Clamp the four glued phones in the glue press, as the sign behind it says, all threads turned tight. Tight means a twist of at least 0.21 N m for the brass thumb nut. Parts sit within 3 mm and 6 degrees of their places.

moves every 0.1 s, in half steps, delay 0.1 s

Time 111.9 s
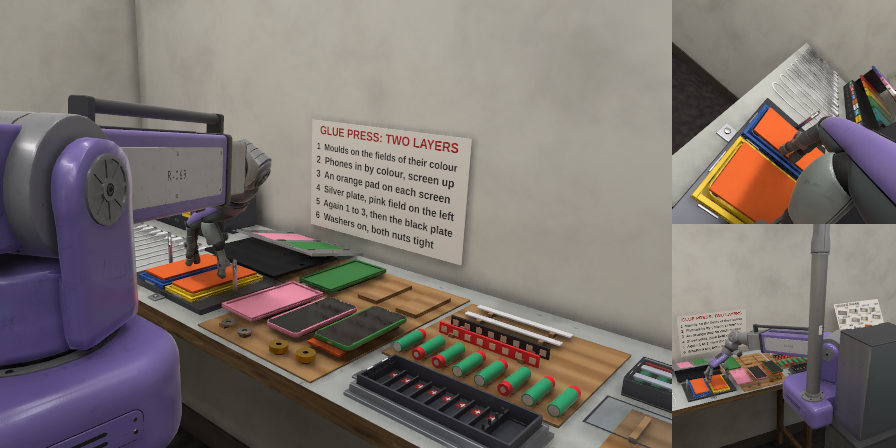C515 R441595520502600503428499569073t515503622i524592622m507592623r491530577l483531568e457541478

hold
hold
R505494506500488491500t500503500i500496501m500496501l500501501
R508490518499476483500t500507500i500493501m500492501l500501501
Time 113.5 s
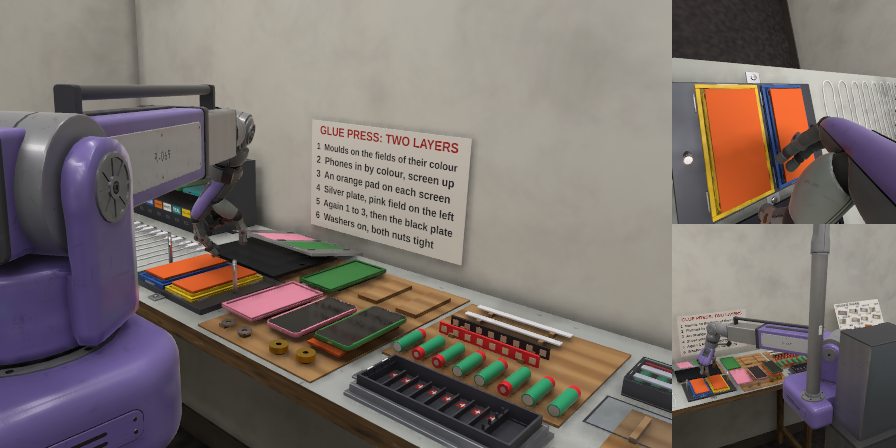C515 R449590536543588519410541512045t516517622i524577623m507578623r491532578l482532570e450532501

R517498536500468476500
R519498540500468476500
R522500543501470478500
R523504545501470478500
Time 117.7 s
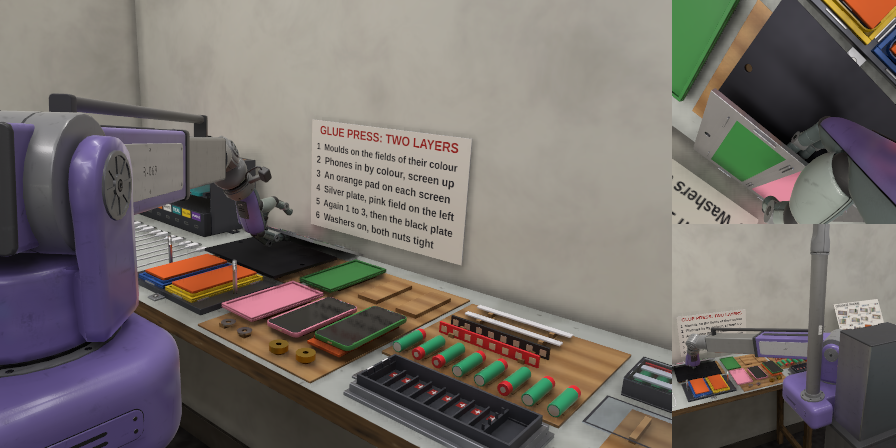C515 R472590579565526571483597481041t515526622i524582623m506581623r491532578l482532570e441547526

Rt500504500i500503500
Rt500504500m500498499
Rt500503500i500502500m500498499
Rt500503500i500502500m500499500
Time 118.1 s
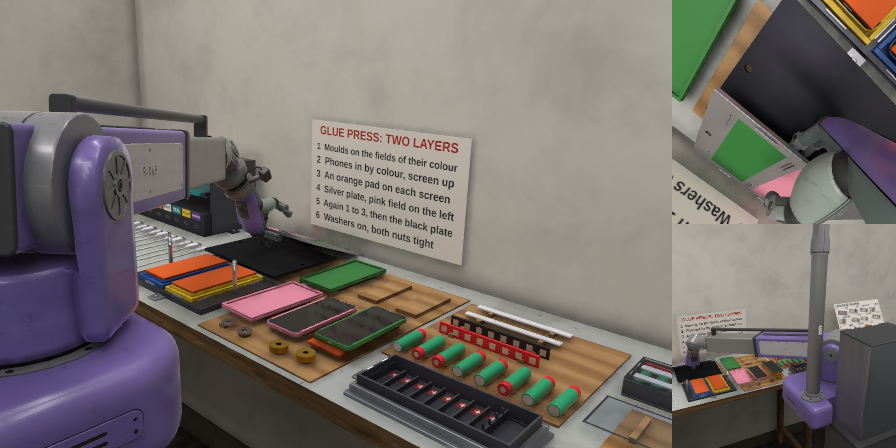C515 R472590579565526571483597481039t515530622i524585623m506584624r491532578l482532570e441547526

Rt500503500i500502500m500499500
Rt500503500i500502500m500499500
Rt500503500i500502500
Ri500502500m500500499
Rt500502500
hold
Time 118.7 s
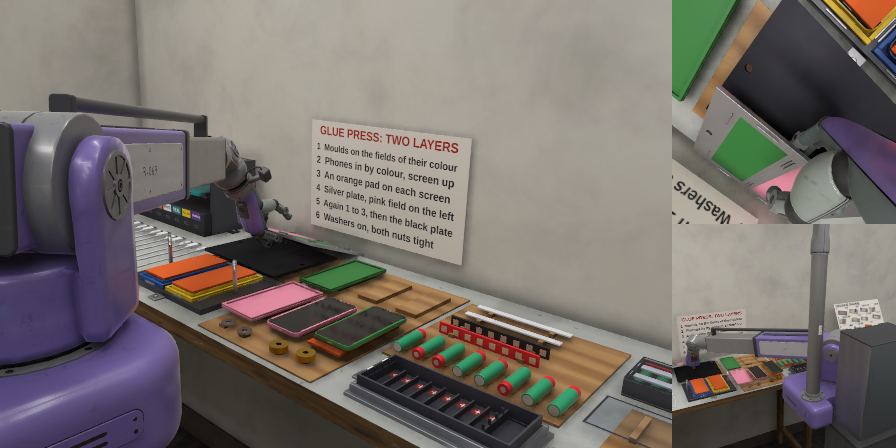C515 R472590579565526571483597481038t516536622i524591623m506587623r491532578l482532570e441547526

Rm500499500
hold
Rm500499500
Rm500499500
Rt500501498i499497500m500497500l501500500
Rt501512493i499491501m500491499r500499497l501500497
Rt503524487i499484502m500483498r500499496l502499496
Rt504528484i499481501m499479496r500499496
Rt503518489r500499496l502500496
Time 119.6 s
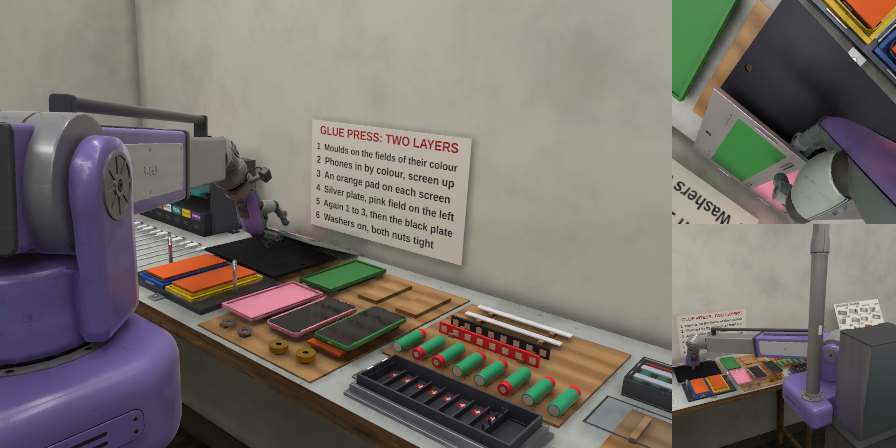C515 R472590579565526571483597481012t517554613i523581624m506580622r492531575l482531567e441547526

Rt501509495i499488499m500486496r500499496l502500496
Rt499507498m500485496r500499496l501499496
Rt498506500i500489498m500486497r500499496l501499496
Ri500491498m500487497r500499496l500499496
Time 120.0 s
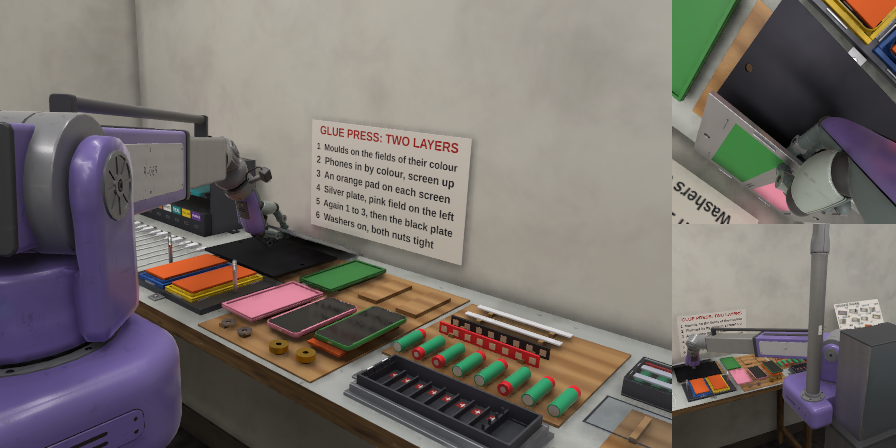C515 R473590579565526571482597481003t520558613i522576624m506575622r492530571l483530562e441547526

R500494496506500495500t498511495i500491498r500499496
R497494493517500485500t499513493r500499496l500501498
R496490491527500477500t499513492r500500496
R493488490529500473500
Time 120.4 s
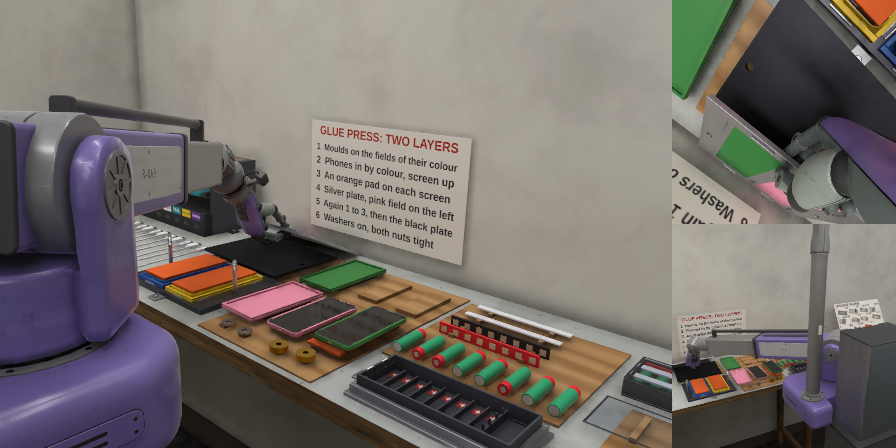C515 R472590579567517573489599488004t519557616i523575623m506575622r492528567l483530558e439549524

R490484489529500473500t500517488i500489499m500486496r500500497l501501499
R490480487529500473500t501521484i499487498m500484495r500500497
R489476485529500473500t502525480i499484498m500482495
R488468484531500472500t502526479
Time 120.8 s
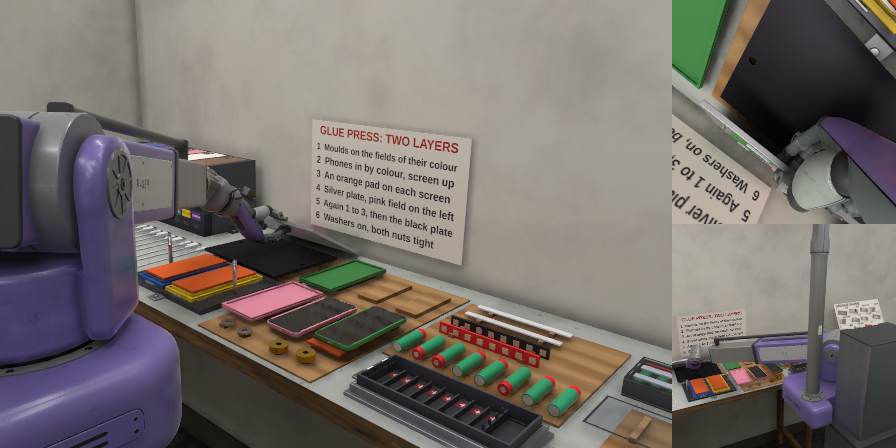C515 R471586577567491573507600507007t518554618i523576623m506576622r492529564l483531556e434557517

R482460480528500476500t503527478
R477456475523500478500i499485498
R472450469516500486500
R467450462509500491500t503528477
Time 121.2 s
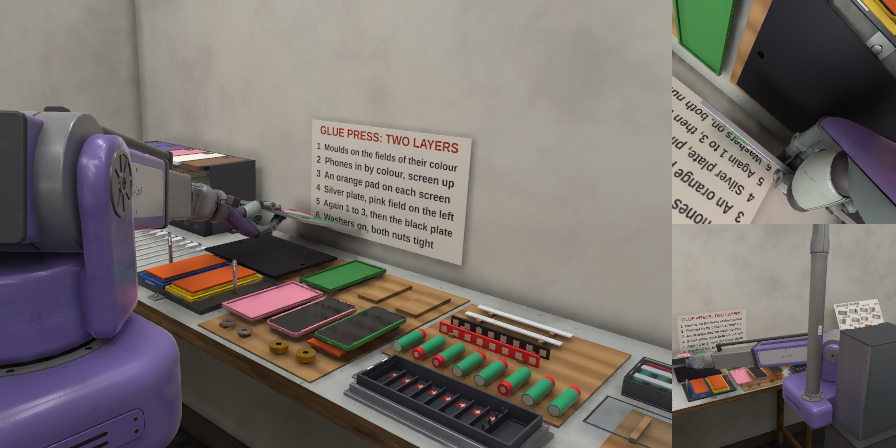C515 R467579573564469570521595523006t518555618i523576623m506575622r492529564l483531556e428561510

R473462466
R486478480
Rt503528476
hold
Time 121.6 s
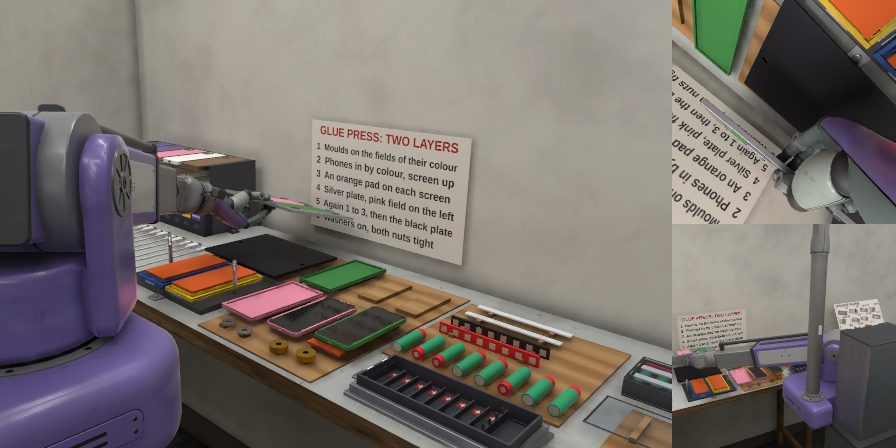C515 R462573568564467570522594524006t518555618i523576623m506575622r492529564l483531556e424557504

Rt503529475
R497496493505500496500
R477500464
R454504433505498496500t503529474m499483496
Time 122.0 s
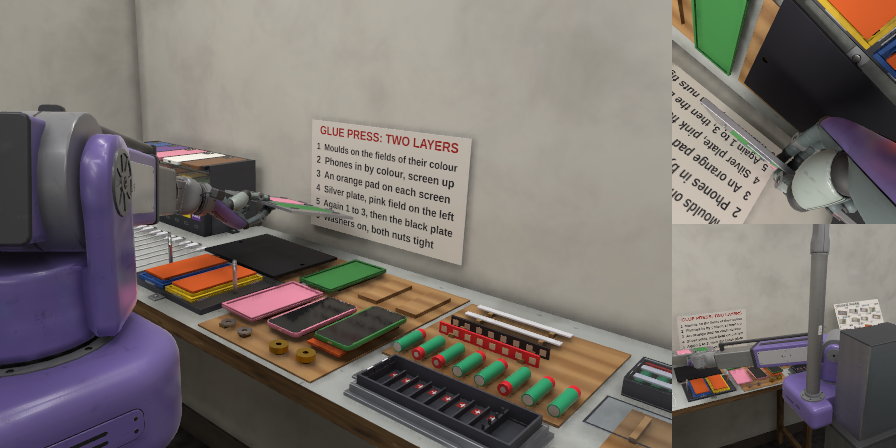C515 R462573567564466569523594525006t518555618i523576623m506576622r492529564l483531556e423558504

R440506413504496498500
R436506410503496497500
R437508412505498496500t504529473m500482495
R436508410505498496500
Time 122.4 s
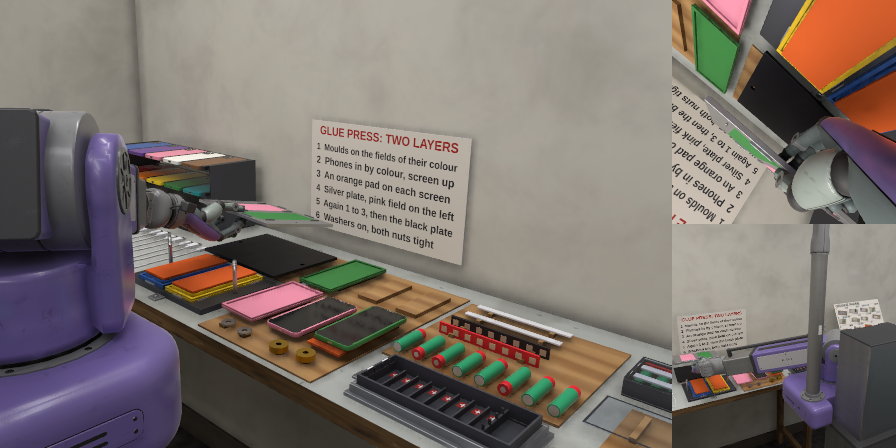C515 R450576551562465571523594526006t518556617i523577623m506576623r492529564l483531556e415560489

R436508410
R438508410505498497500
R440508413505496497500
R438510414
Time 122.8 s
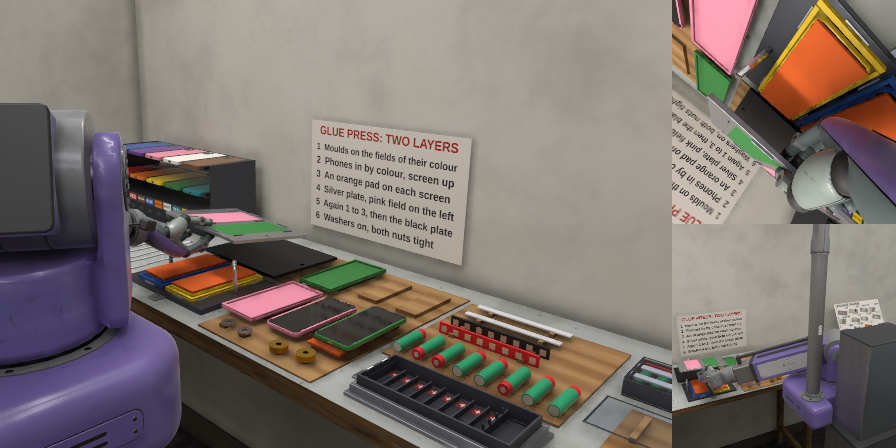C515 R437578533560463571523593528005t518557616i523577623m506576623r492529564l483531556e405562471

R442514419503498497500i499482497
R452516430505498496500
R472510458
R490502483
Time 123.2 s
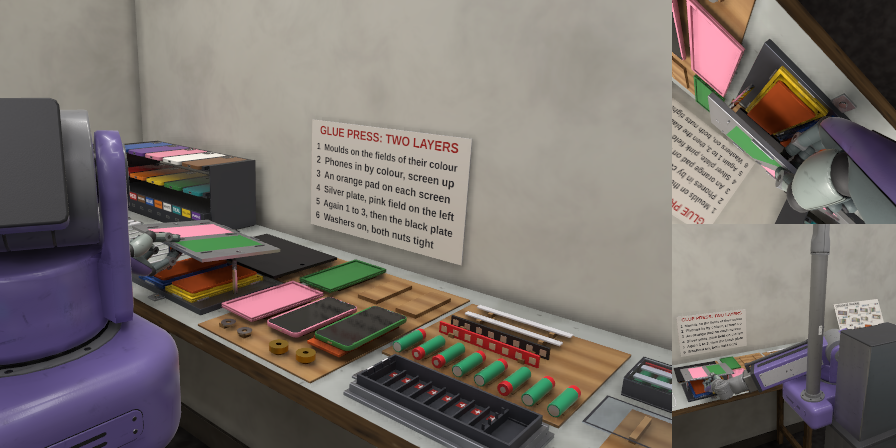C515 R426582518558462572524593530005t518557616i523577623m506576623r492529564l483531556e397564456

hold
hold
hold
hold
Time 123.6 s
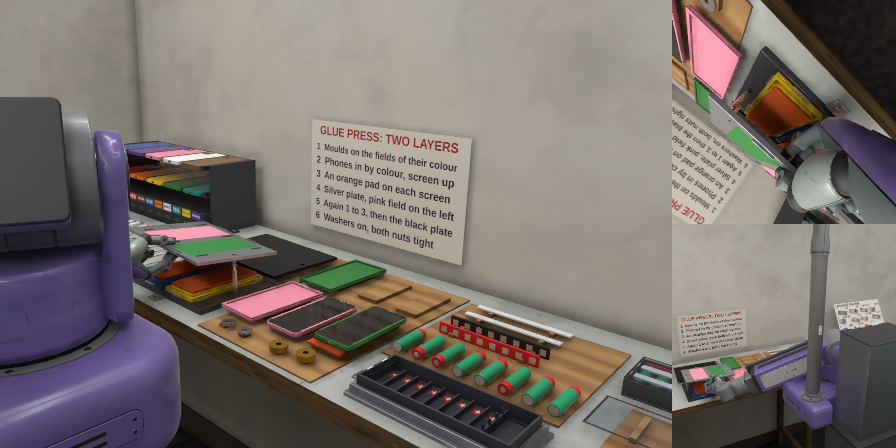C515 R425582517558462572524592530005t518557616i523577623m506576623r492529564l483531556e396565454

hold
hold
hold
R502492499492498502500
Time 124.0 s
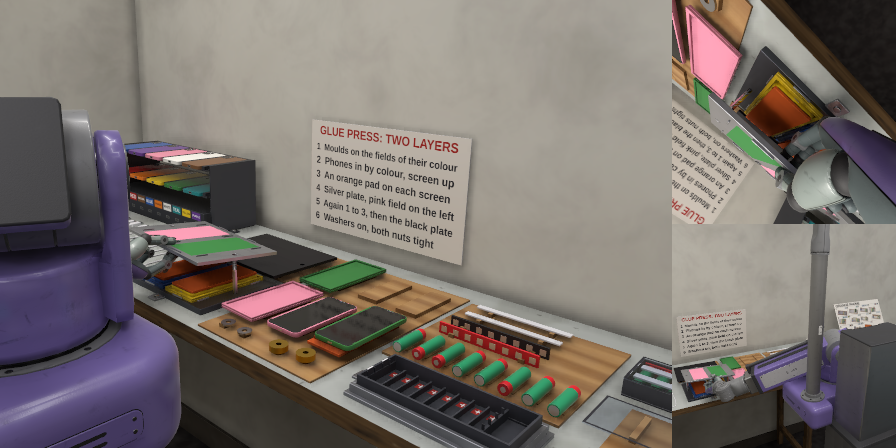C515 R425582517558462572524592530005t518557616i523577623m506576623r492529564l483531556e396565454

R502490499482494504500
R504490498486494504500
hold
hold
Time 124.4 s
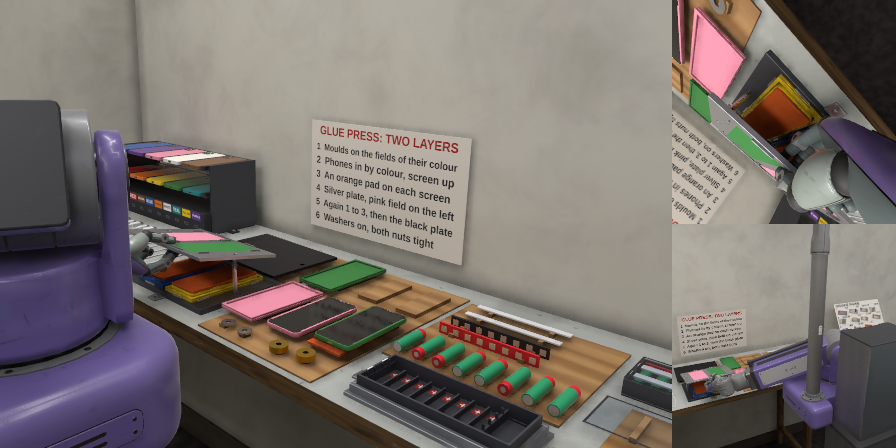C515 R425581518557471577520596521005t518557616i523577623m506576623r492529564l483531556e398561454

hold
R502496499502502499500
R502498499500502500500
R502504499500502500500
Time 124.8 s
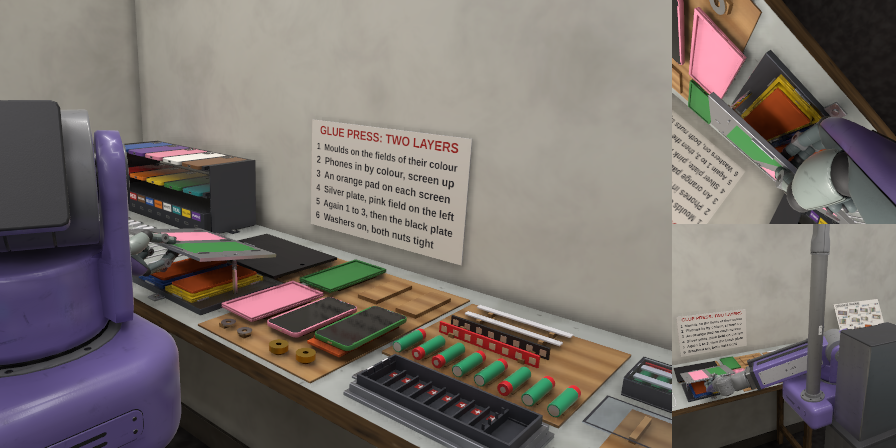C515 R425582518557471577520596521005t518557616i523577623m506576623r492529564l483531556e398560454

R502510499
R502512499
R502510499
R502506499
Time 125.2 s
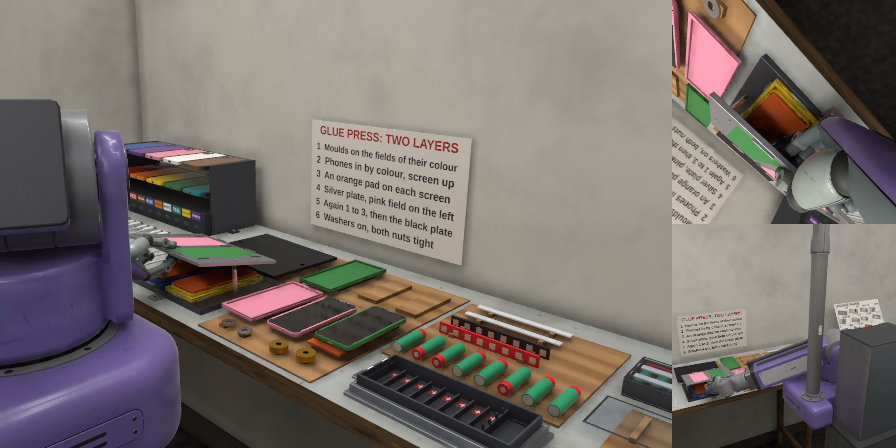C515 R425584518558472577519596520005t518557616i523577623m506576623r492529564l483531556e397562454

hold
R502498499
hold
hold
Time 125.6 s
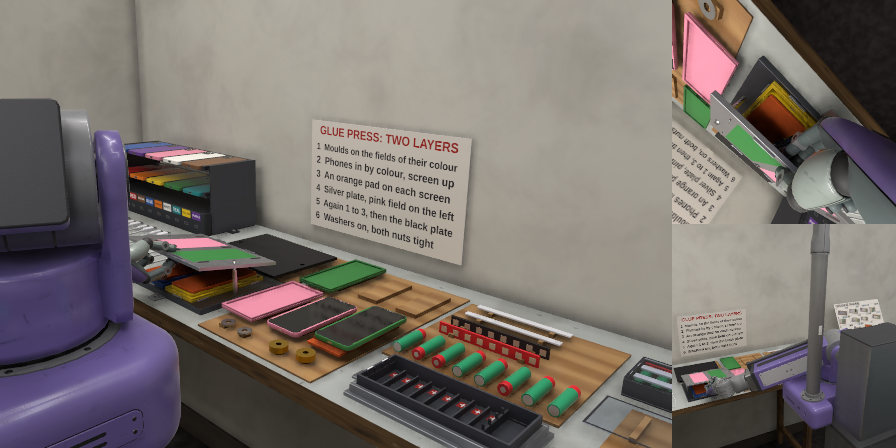C515 R425585518558472577519596520005t518557616i523577623m506576623r492529564l483531556e397563454

R503504501500500500500
R503514501496500502500
R503516503492500506500
R503510503487502510500t503525478i499484498m500484496
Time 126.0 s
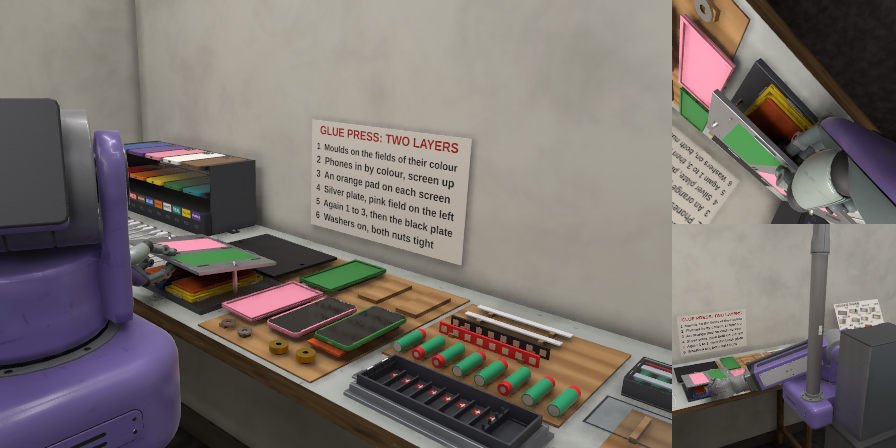C515 R425587518558475577518597517004t518558615i523577623m506576623r492529564l483531556e398563455

R506502504481502516500t502521483i499486498m500486497
R507496506477502517500t501518487i499488499m500488498
R506492508476504520500t500515489i499489499m500489498
R504492509477506522500t500513491i499490499
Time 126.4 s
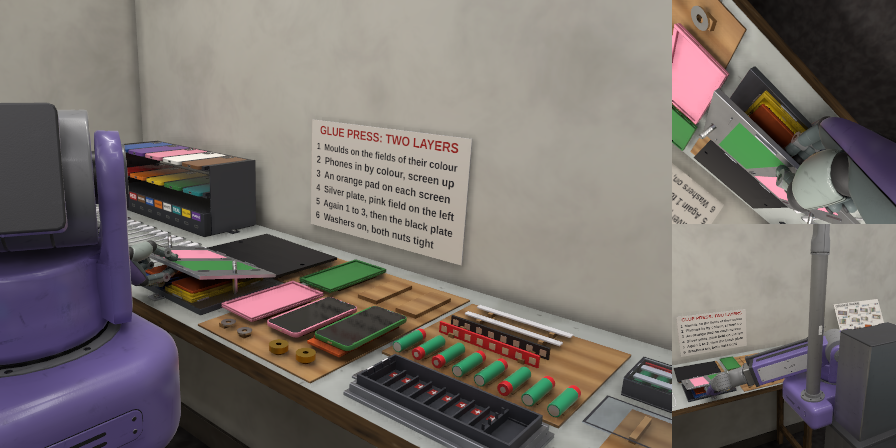C515 R426589519561494579507600503004t518559615i523578623m506577623r492529564l483531556e399558458

R504496509476510524500t500511492i499490499m500489498
R502498508476510524500t499510493
R494504501480510523500
R488506492481508522500
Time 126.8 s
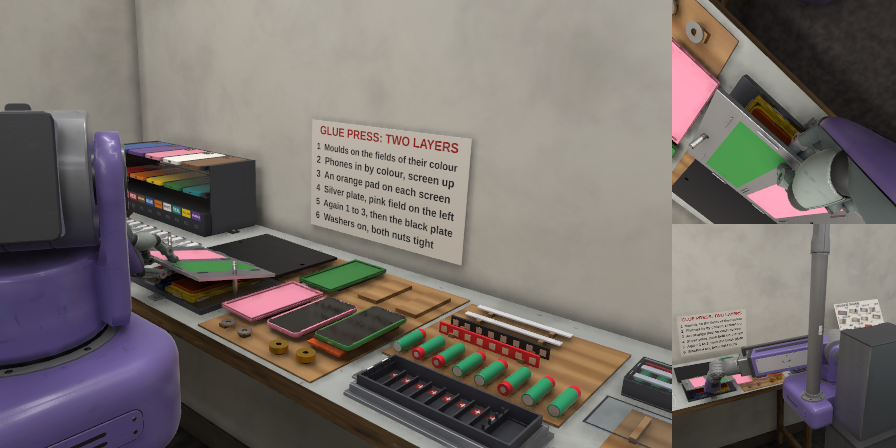C515 R426590520565518574490598485002t518560614i523577623m506576623r492529564l483531556e402549465

R486510489478506524500t499508494i500493499
R485510487474504525500t499508495i500494500m500492498
R485510487478502524500t498506496i500496500m500495498
R486512489481500520500t499505497i500497500m500497499
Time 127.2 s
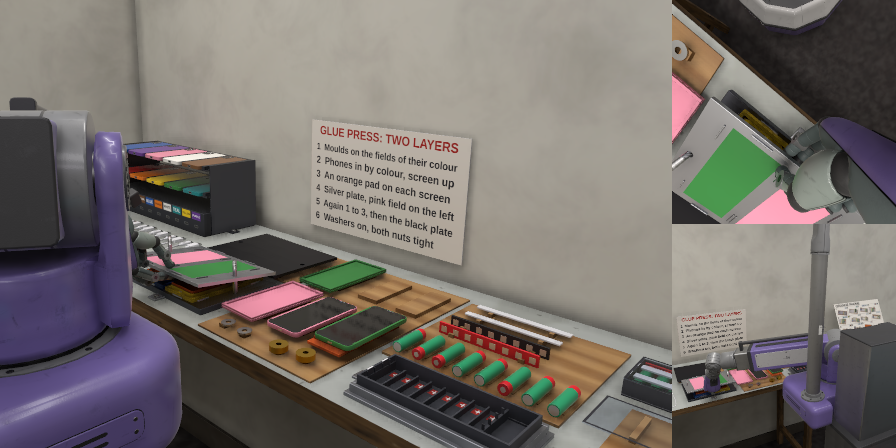C515 R425593518563538567474592471003t518557616i523577623m507574623r492529564l483531556e404544470

R490512489484500514500t501502499i500498500m500499500r500500499
R490508487488500512500t502499501i500499500m500500501r500500501
R480492476486500513500t501498501i500500499r499500500
R473482466483500517500m500500499r500500499
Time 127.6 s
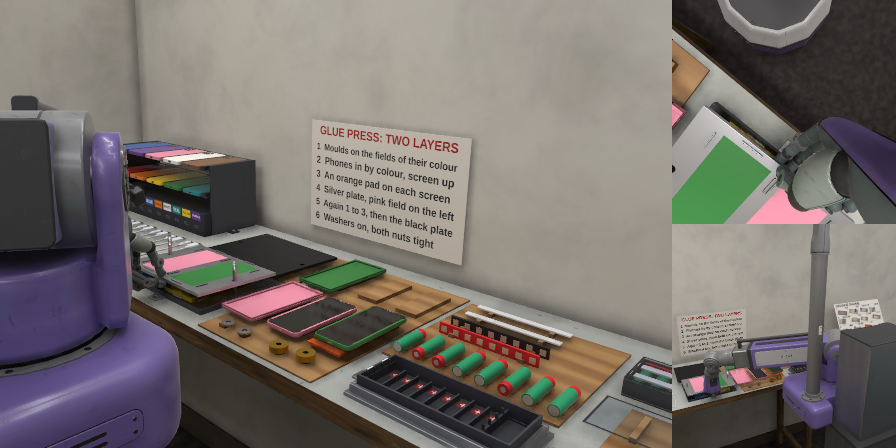C515 R421596516559551563466586462003t518558615i523577623m507576624r492529565l483531556e406543473

R479484474488500512500t500495501i500502500r500500501l500500501
Rt498482504i500506500m500504499r500501505l499500506
Rt498472506i500509501m500507500r499501506l500499507
R502498499t498471505i500508501l500500506
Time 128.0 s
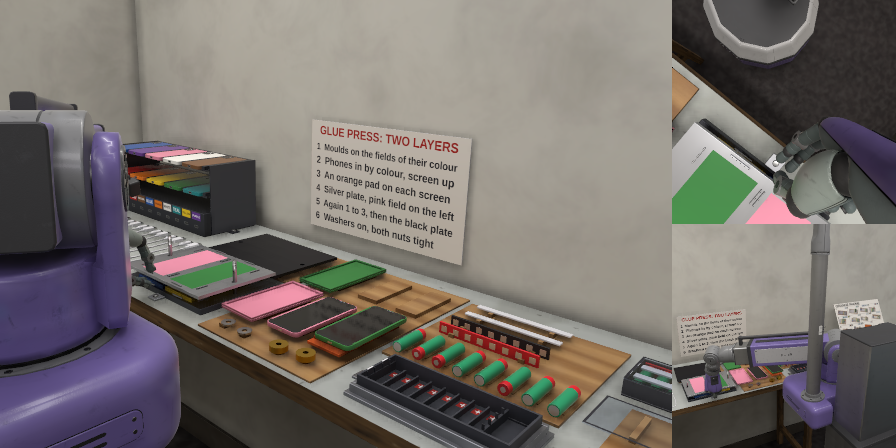C515 R418594512555559559460581457017t517547618i523580623m507577623r492529568l483531560e406539472

Rt499480502i500504500r500501503l500500506
Rt499489501m499500500r500501503l500500505
R511492499500506504500t499491500i500503500m499503500r500501503l500500505
R524482500501516511500t500490500i500506499m500506500r499501503
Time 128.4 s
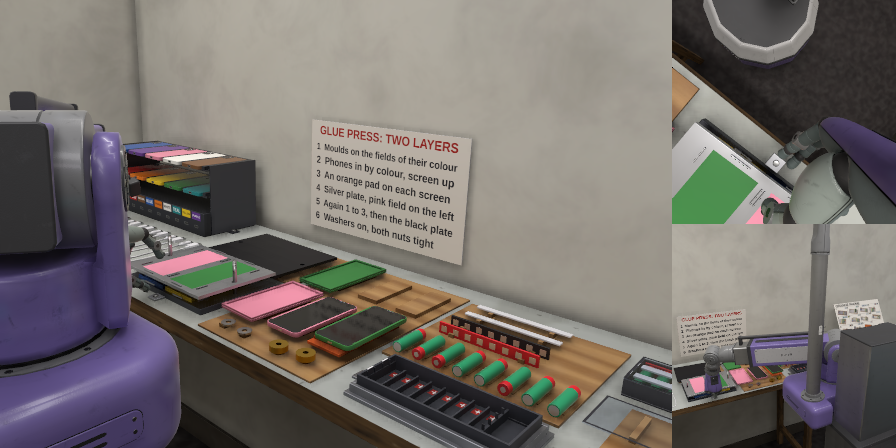C515 R418594512555559559460581457047t515522622i523586623m506582623r492530574l482531566e406539472

R538476500504524518500t500489500i500509499m500509500r499501503
R546480499503528521500t500489500i500510498m500510500l500501502
R547484498504530522500t500489500i500510497m500511499r500500501
R548486500504532522500t500489500i500509498m500511500
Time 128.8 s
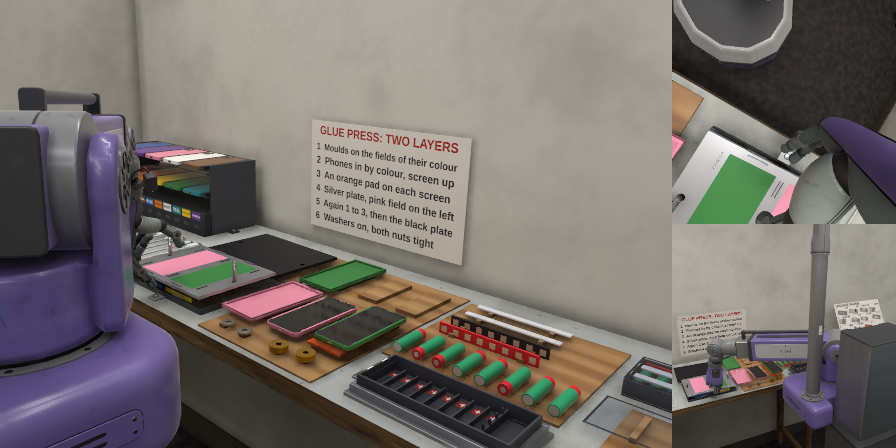C515 R426590511557565551444575466071t515509622i524597621m506593623r491531578l482531569e414535473

R548488500504532522500t500489500m500510500l500501502
R548488500504530522500m500506500
R547488498504530522500m500502500
R547486498504532522500m500499500
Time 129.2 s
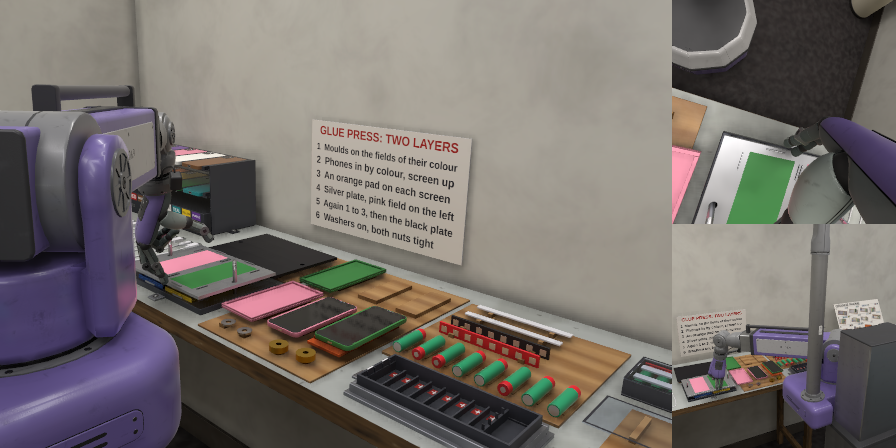C515 R435588511555573540427566482092t515497622i524604619m506603623r491531578l482532570e426532474

R550486499504532522500m500498500
R550488499506530522500m500497500
R550488499506530522500i500499500m500497500
R549488497504532522500i500498501
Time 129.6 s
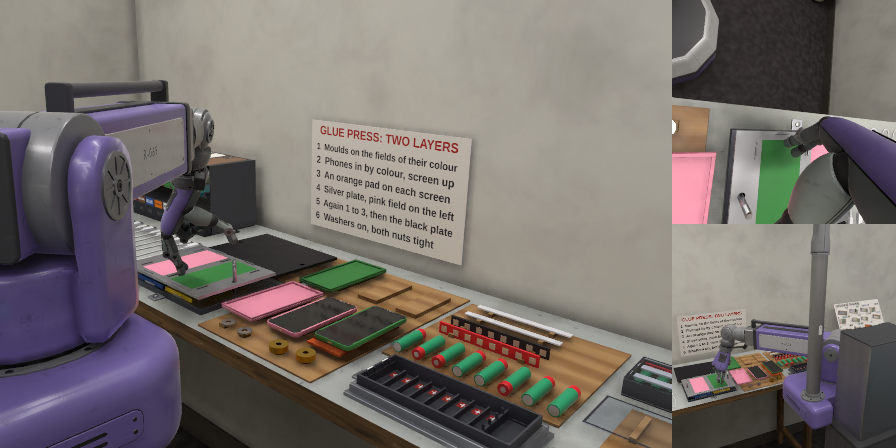C515 R444586511551580531415553501091t515496622i524604619m506601623r491531578l482532570e439529473

R550488499504532522500i500498501
R550488499504530522500i500498501m500499500
R550486499504530522500i500498501
R549488497504530522500i500497501
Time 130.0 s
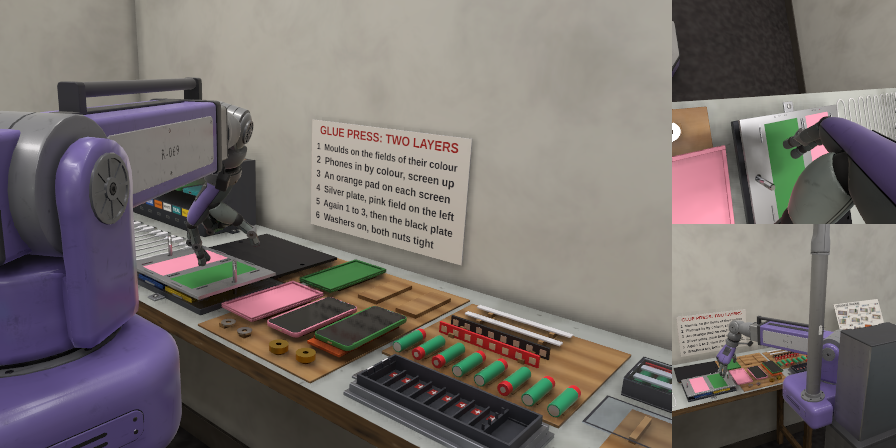C515 R454584510543587522410539522089t515496622i524601620m506599623r491531578l482532570e452528472

R549488497504532522500
R549488497504532522500
R549488497504532522500
R551488496504530522500
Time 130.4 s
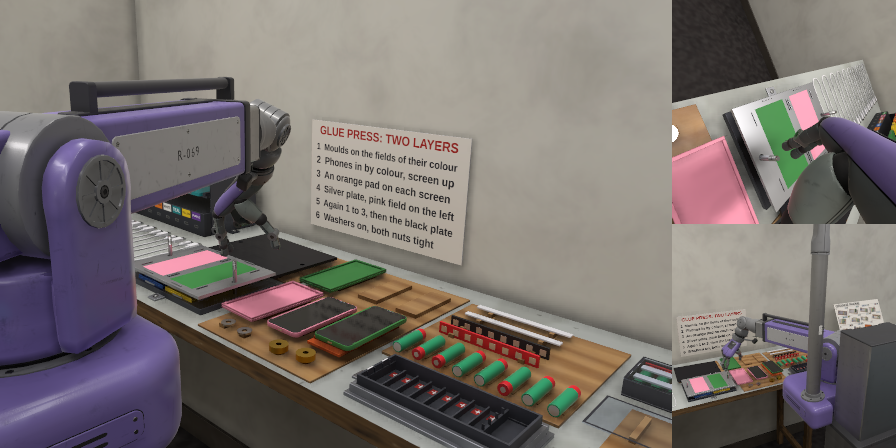C515 R463582510532593516412523542088t515496622i524599621m506599623r491531578l482532570e464528470

R549490497506530522500
R547492498506532522500
R545498497504530522500
R542506496503528521500
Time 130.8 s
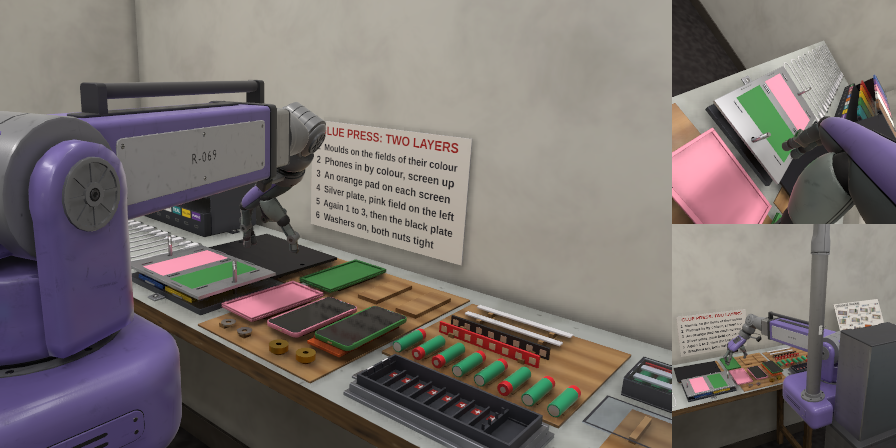C515 R473581510521597513421508561088t515496622i524598621m506599623r491531578l482532570e475528466

R533530496503522516500
R521560497
R510582498
R504590498
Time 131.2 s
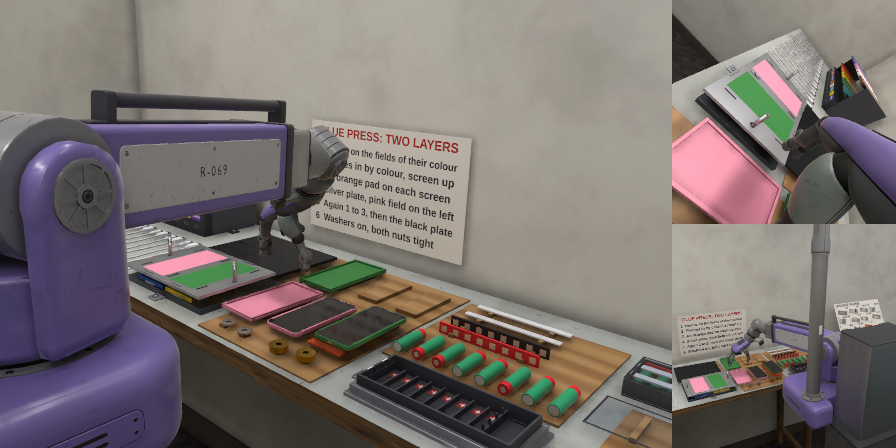C515 R478589509513598513429500570088t515496622i524598621m506599623r491531578l482532570e482535464

R501572497
R501536497
hold
hold
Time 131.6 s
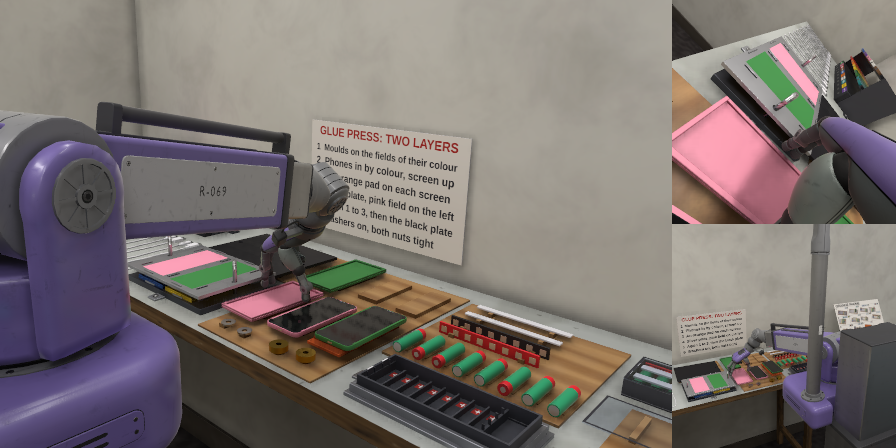C515 R478601509513598513429500570088t515496622i524598621m506599623r491531578l482532570e483546464

hold
R499510498
R499520498
R499518498
hold
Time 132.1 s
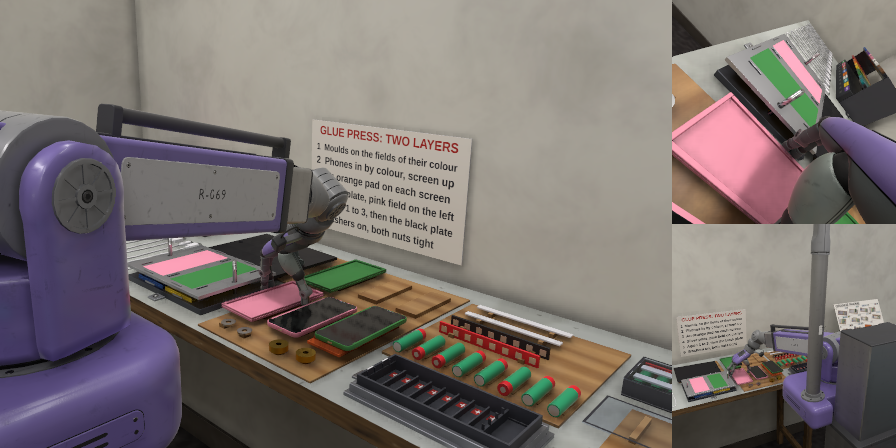C515 R478604509513598513429500570088t515496622i524599621m506599623r491531578l482532570e483548464

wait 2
Rt500503500i500497501m500497500
Rt500504500i500495501m500495500
Rt500505500
Rt500499500i500501500m500495500
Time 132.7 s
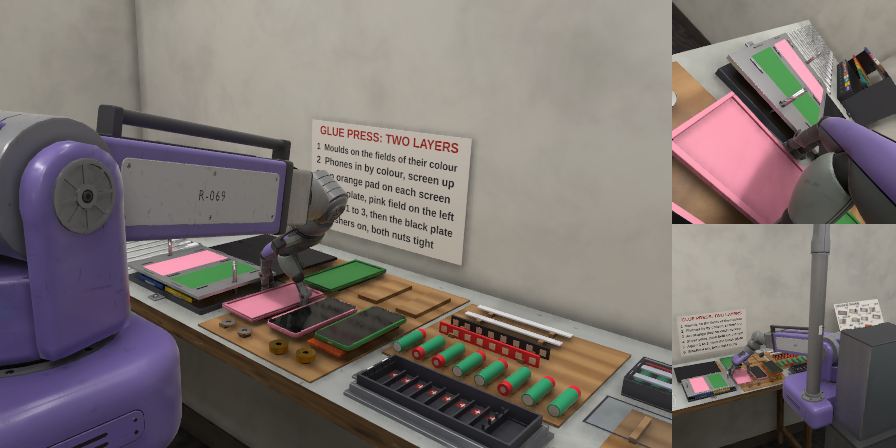C515 R478604509513598513429500570083t515498622i524596621m506596623r491531578l482532570e483549464

Ri500503499m501500500
Rt500509501i500487502m500497500r500500498l501500499
Rt501520500i500481502m500492500r500499496l501500497
Rt501527499i499480502m499488500l502499496
Ri499484501r500499496l502499496
